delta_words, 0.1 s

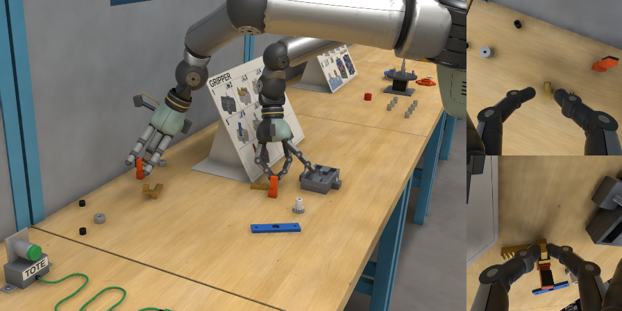R 133 582 1327, 8 93 -35, 99 -12 -9, 2, tips 0 -12 144, 23 99 132, 0 8 146, -23 99 132. L -187 510 1236, -44 90 -1, 15 8 99, 22, tips 0 21 145, 23 -103 129, 0 -19 147, -23 -103 129. Base. Camera 619, 1 37 93, 100 -4 0

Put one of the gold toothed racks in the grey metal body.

R up 3 close 2t500521488i500494505m500467478r500494505 L right 0 close 1t500500500i500500501m500500499r500500500
